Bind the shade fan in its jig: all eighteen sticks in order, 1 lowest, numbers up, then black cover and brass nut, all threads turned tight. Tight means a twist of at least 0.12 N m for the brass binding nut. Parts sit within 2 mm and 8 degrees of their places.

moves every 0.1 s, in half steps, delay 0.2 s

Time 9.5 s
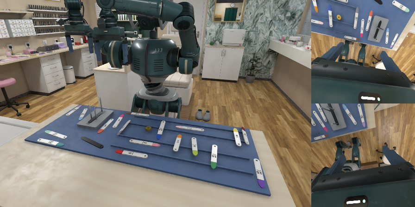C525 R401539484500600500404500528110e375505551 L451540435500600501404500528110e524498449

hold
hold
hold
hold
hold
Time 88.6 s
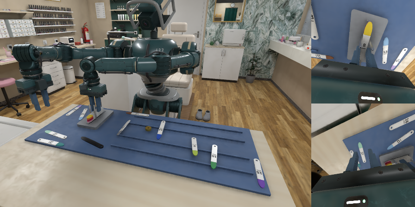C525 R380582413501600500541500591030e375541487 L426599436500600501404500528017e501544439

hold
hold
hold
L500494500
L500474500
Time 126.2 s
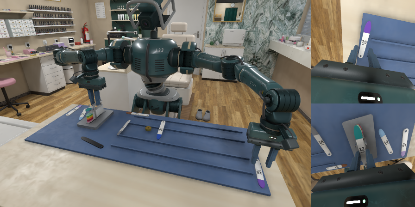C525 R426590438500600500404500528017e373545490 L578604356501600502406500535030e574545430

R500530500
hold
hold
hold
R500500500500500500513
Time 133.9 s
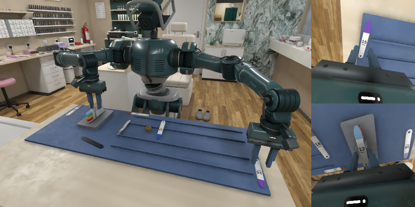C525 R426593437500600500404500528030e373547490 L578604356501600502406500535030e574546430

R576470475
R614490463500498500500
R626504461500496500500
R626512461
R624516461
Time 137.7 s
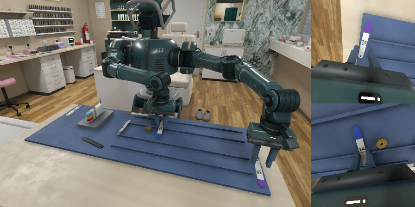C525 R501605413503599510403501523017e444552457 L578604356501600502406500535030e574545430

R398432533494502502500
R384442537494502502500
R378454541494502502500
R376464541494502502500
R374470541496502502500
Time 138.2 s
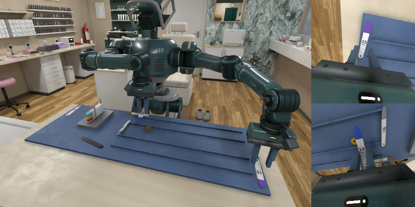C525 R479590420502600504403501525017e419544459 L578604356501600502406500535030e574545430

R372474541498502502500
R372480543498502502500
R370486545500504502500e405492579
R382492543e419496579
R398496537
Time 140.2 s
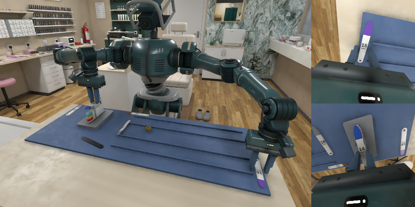C525 R426589438501600500404501529017e373545490 L578610356500600501406499535030e574549429

hold
R500500500
R500502500 L500502500500500500470
R500512498
R500524498
R500520500
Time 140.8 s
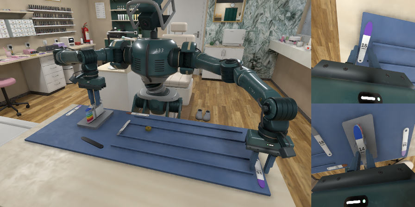C525 R426590438501600500404501529017e373546490 L578610356500600501406500534026e574549429

hold
hold
hold
R500500498500500500513 L498476500
L492452504500508500500
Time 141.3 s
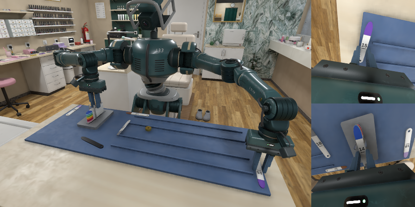C525 R426593438501600500404501529017e372547490 L578610356500600501406500534017e574549429

L470440516500536500500
R500498502 L444448532500568500500e544452526
R496480502500504500500 L426458543500590500500e542460524
R490460502500512500500 L418468547500596500500
R470450504500540500500 L414474547500600500500
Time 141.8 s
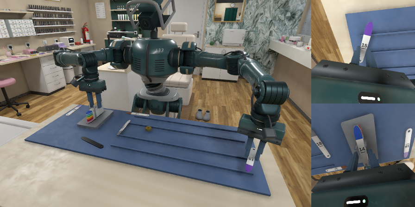C525 R426592438501600500405501530030e372547490 L568598361501600501429500570017e582539434

R446452508500574500500 L412478547502602502500
R430466512500594500500 L414482547502600500500
R428480512502598500500 L414482547500600500500
R426488513502600500500e478490546 L414484547500602500500
R426492513500600500500 L414486547502600502500
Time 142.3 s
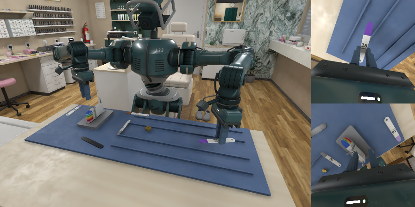C525 R412582440501600500441501581030e368543499 L545592373501600501512499599017e585536436

R426496513500602500500 L414488549502602500500e478488490
R426500513502600502500 L416490549502600500500e474484490
R426502513502600502500 L414490547500602500500e470488488
R428504514502598500500 L414490545500602502500
R434504512500590500500 L414488547502602500500
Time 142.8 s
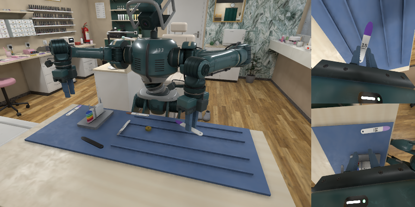C525 R393581443501600500528500596030e363542510 L523589385501600501587499550017e579533433

R444506510500576502500 L414490549502600500500
R462506506500554502500 L416492547500600500500
R474504504500536500500 L414492547500602502500
R488500502500518500500 L414492547500602500500
L414492547500602500500
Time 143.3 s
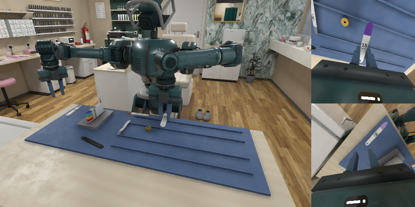C525 R381582445501600500577500564030e361543516 L502587396501600501595499469017e570533430

R500500500 L414492549502602500500e434492490
L414494549502602500500
L414494547500602502500
L414494547500602502500
L414494547500602500500
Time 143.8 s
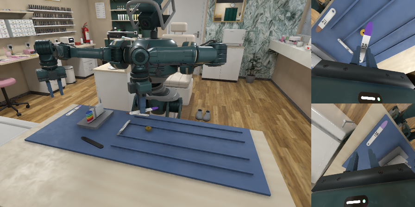C525 R379582445501600500580500560030e361544516 L480585408501600501533500406017e553532427

L414494547500602500500
L414496547500602500500
L416498547500602500500
L414498547500602502500
L412498549502602502500
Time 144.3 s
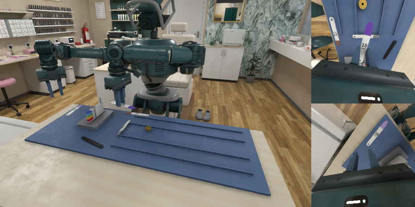C525 R379582445501600500580500561030e361544516 L455583421501600501437501423017e528533428

L414498549500600500500
L418500547500600500500
L426502541500592502500
L436504534500576502500
L454508524500554502500
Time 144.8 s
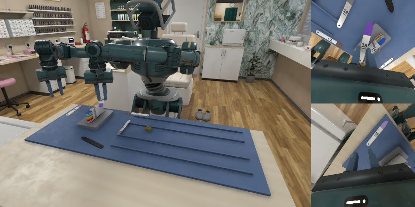C525 R379582445501600500580500561030e361544516 L435583432501600501400501494017e510535435

L474512514500532500500
L490508504500514500500
L496504502
hold
hold
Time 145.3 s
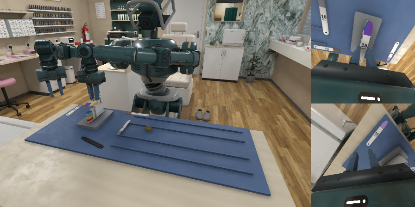C525 R380582445501600500580500561030e361544516 L426585436501600501404501529017e500537441

L500504498
L500510498
L500514500
L500518500
L500524500
L500526500
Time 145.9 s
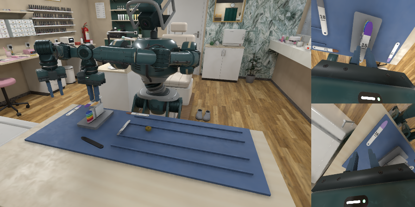C525 R379582445501600500580500561030e361544516 L426587436501600501404501529017e500538441

L500516500
hold
hold
L500510500
L500518500
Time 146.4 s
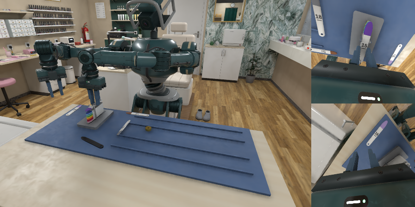C525 R379582445501600500580500561030e361544516 L426591436501600501404500528017e500540440

L500516500
hold
hold
hold
R506508508500520500500 L500500500500500500520
R516518518500544500500
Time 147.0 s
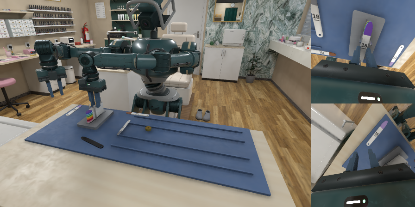C525 R379582445501600500580500561030e361544516 L426594436501600501404501528017e500541440

R526544530500570500500
R532566538502588500500e494512530 L500496500
R532574538502588500500 L502474500
R526564530500574500500 L510454496
R518550520500550500500 L550450482
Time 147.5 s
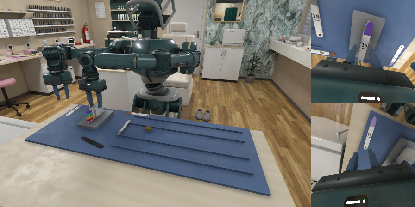C525 R384591451501600500598499519030e360546521 L426594436501600501404501528037e500541440

R510534512500528500500 L594460465
R506518504 L622472451
L628484451500500500500
L628494453
L630498451500500500500
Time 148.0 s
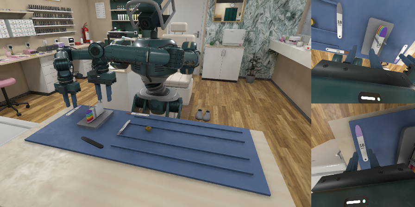C525 R389602455500600500598500479030e359549525 L446583429500600501404500528037e523536429

L630500451e626504483
L630502451e624502495
L630504453
L628506453
L610504459
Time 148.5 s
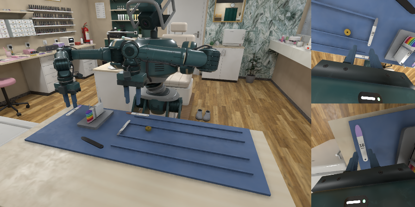C525 R389602455501600500598499479030e359549525 L476582418500600500404499528037e549537425

L592504465
L564504476
L540504484
L518502492
hold
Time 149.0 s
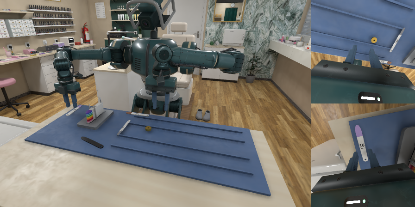C525 R389602455501600500598499479030e359549525 L502583409500600501404499529037e573540430

hold
hold
R500516500500502500500
R500530500
R500536502
R500528502
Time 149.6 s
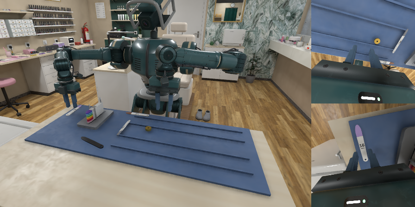C525 R389603455501600500598499479030e359549525 L504584408500600501404500529037e574540430

R500516502
hold
L500500500
hold
R500502500500500500470
hold
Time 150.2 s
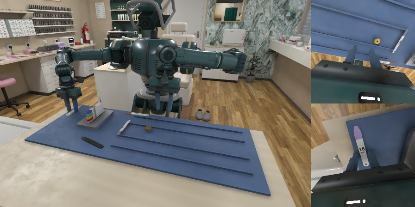C525 R389609456500600500598500478030e359550525 L504583408500600501404500529037e574540430

hold
hold
R500498500
R502478498500496500500
R506452496500486500500
